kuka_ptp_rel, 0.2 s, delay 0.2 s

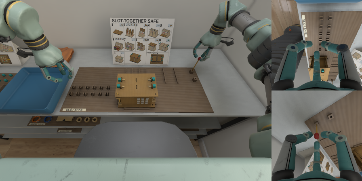R joints 92 35 -90 43 -126 111 32, 644 -395 146, 2 0 -100, -50 87 -1, 28, tips 0 -22 146, 19 11 146, -19 11 146. L joints 95 61 -81 114 -128 128 37, 432 324 204, 0 2 -100, 87 49 1, 29, tips 0 23 146, 19 -11 147, -20 -11 147. Torso joints 376. Base. Head 0 54. Camera 99 0 560, 58 0 -82, 0 -100 0

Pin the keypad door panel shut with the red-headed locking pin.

R: GRIP(25.3)
R: SET_thumb({thumb_x 0.0, thumb_y 2.1, thumb_z 0.0})
R: SET_index({index_x -1.4, index_y -1.2, index_z -0.1})
R: SET_middle({middle_x 0.9, middle_y -1.0, middle_z 0.0})
L: GRIP(29.0)
